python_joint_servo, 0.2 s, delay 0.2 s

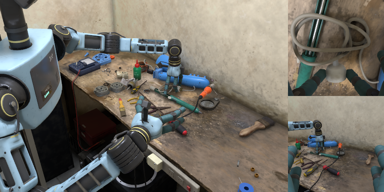R joints 17 27 -1 114 -83 66 -135, 499 -106 317, 35 93 -7, 94 -35 -1, 112, tips 19 -66 131, 19 66 131, -19 66 131, -19 -66 131. L joints 55 49 -49 57 61 -85 -111, 560 468 54, 6 5 -100, 35 93 7, 112, tips 19 69 129, 19 -87 120, -19 -23 134, -19 23 134. Torso joints 641. Camera 508 -789 812, -7 83 -55, 100 8 0
right.servo_j([0.301, 0.473, -0.010, 1.996, -1.441, 1.154, -2.351])
right.gripper.move(0.112)
right.move_thumb(0.019, -0.066, 0.131)
right.move_index(0.019, 0.066, 0.131)
right.move_middle(-0.019, 0.066, 0.131)
right.move_ring(-0.019, -0.066, 0.131)
left.servo_j([0.966, 0.859, -0.851, 0.991, 1.073, -1.490, -1.935])
left.gripper.move(0.112)
left.move_thumb(0.019, 0.069, 0.129)
left.move_index(0.019, -0.087, 0.120)
left.move_middle(-0.019, -0.023, 0.134)
left.move_ring(-0.019, 0.023, 0.134)
torso.move(0.641)

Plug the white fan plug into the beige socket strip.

left.gripper.move(0.054)
left.move_thumb(0.019, 0.009, 0.131)
left.move_index(0.019, -0.056, 0.136)
left.move_middle(-0.019, -0.007, 0.130)
left.move_ring(-0.019, 0.007, 0.130)
